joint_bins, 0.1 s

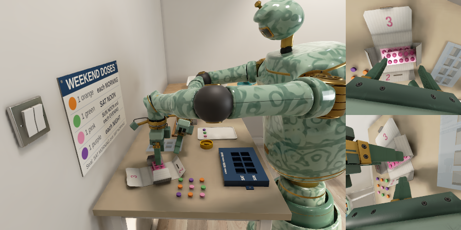R joints 94 21 -95 101 -127 55 67, 527 68 854, 26 56 -79, 16 -83 -54, 0. L joints 110 23 -106 81 124 -90 -96, 586 115 865, 3 -3 -100, 2 -100 3, 83. Torso joints 227. Base. Camera 434 831 1283, 12 -93 -34, -99 -10 -8

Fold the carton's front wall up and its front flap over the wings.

130 124 129 115 154 131 99 0 130 135 127 132 128 133 134 206 128 128 128 128
